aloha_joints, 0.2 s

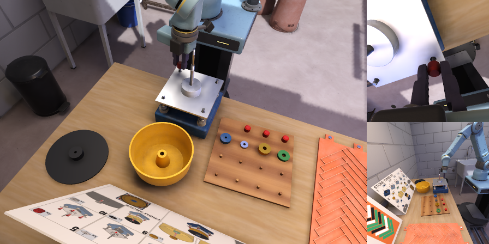R joints -17 27 -8 114 -6 41 9, 513 85 136, 6 -1 -100, -22 -98 0, 17. Torso joints 541. Base. Camera 1016 275 605, -55 -19 -82, -37 93 3
[-0.302, 0.475, -0.139, 1.996, -0.110, 0.722, 0.151, 0.23, 0.541, 0.000, 0.000, 0.000]

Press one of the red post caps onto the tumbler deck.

[-0.307, 0.484, -0.143, 1.996, -0.115, 0.719, 0.158, 0.00, 0.541, 0.000, 0.000, 0.000]
